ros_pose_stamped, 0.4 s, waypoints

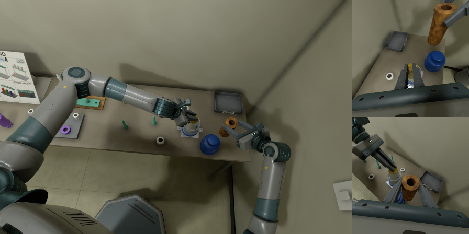R 736 -189 245, 39 66 -64, 86 -50 0, 54. L 715 -20 163, 52 -40 -76, -61 -79 0, 14. Base. Camera 256 -139 1076, 40 19 -90, 54 -84 6
right_pose: {position: {x: 0.7357, y: -0.1886, z: 0.2449}, orientation: {x: -0.785, y: -0.451, z: -0.369, w: 0.210}}
right_gripper: {position: 0.0543}
left_pose: {position: {x: 0.7151, y: -0.0201, z: 0.1627}, orientation: {x: 0.886, y: -0.304, z: 0.331, w: 0.115}}
left_gripper: {position: 0.0142}
base: {forward: 0.0000, left: 0.0000, turn_left: 0.000}

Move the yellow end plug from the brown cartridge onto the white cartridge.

right_pose: {position: {x: 0.7365, y: -0.1885, z: 0.2445}, orientation: {x: -0.785, y: -0.451, z: -0.369, w: 0.210}}
right_gripper: {position: 0.0443}
left_pose: {position: {x: 0.7140, y: -0.0192, z: 0.1416}, orientation: {x: 0.887, y: -0.304, z: 0.329, w: 0.114}}
left_gripper: {position: 0.0000}
base: {forward: 0.0001, left: 0.0000, turn_left: 0.000}
